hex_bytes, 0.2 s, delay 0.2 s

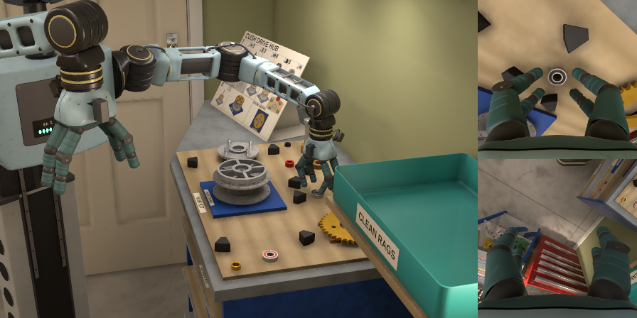R -227 413 876, 0 100 0, 72 0 70, 112, tips 19 -66 131, 19 66 131, -19 66 131, -19 -66 131. L 208 739 1477, 0 100 0, 69 0 -73, 42, tips 19 29 131, 19 -29 131, -19 -29 131, -19 28 131. Base. Camera 785, 0 41 91, 100 0 0

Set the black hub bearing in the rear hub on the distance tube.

8008008008008008000008008008008008008008008008008008008007F77FE879800800800BA880080080080080B7F38008177F48007F17EE800800800
